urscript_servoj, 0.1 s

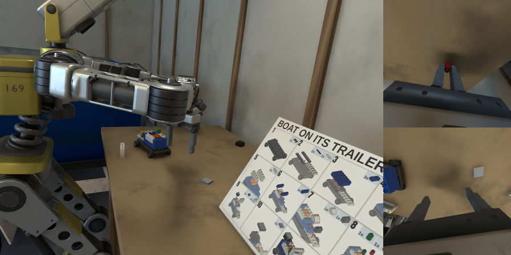R joints 85 42 -86 109 86 -91 33, 414 -148 102, 0 0 -100, 56 -83 0, 86. L joints 82 30 -95 46 83 -61 -156, 661 300 34, 33 3 -94, -10 100 0, 14. Torso joints 334. Base. Camera 118 -970 419, 36 89 -27, 93 -35 9
servoj([1.4751, 0.7309, -1.5093, 1.9041, 1.5074, -1.5920, 0.5748]) # right
rq_move(55) # right
servoj([1.4276, 0.5194, -1.6548, 0.7965, 1.4490, -1.0600, -2.7144]) # left
rq_move(222) # left
set_torso([0.334])
set_base([0.000, 0.000, 0.0000])

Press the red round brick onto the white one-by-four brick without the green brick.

servoj([1.4942, 0.6234, -1.6972, 1.0833, 1.3960, -1.1124, -2.5039]) # left
rq_move(255) # left
set_base([0.000, 0.000, -0.0002])
